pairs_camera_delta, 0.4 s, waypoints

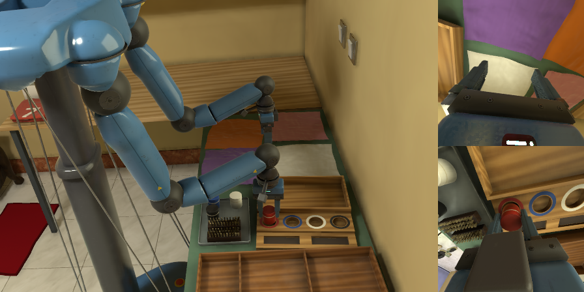R 163 216 1396, 9 84 54, 99 -2 -13, 42. L 186 -33 1677, 9 84 54, -4 -54 84, 94. Base. Camera 1798, -9 -84 -54

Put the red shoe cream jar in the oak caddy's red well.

R: position x=+0 y=+5 z=+3 grip=-5 | L: position x=+0 y=+0 z=+0
